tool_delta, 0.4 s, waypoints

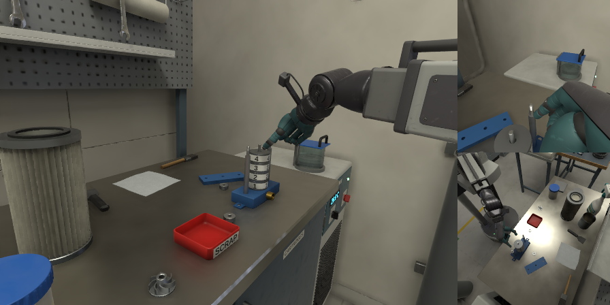R 120 154 685, -58 77 27, 42 1 91, 40, tips 15 7 122, 15 88 122, 6 36 87, -8 31 78, -18 32 71. Base. Camera 319, 1 26 96, 100 -4 0

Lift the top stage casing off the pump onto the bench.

R498507547500500500499t500501500i500500500m500500500r500500500l500500501 B500500500
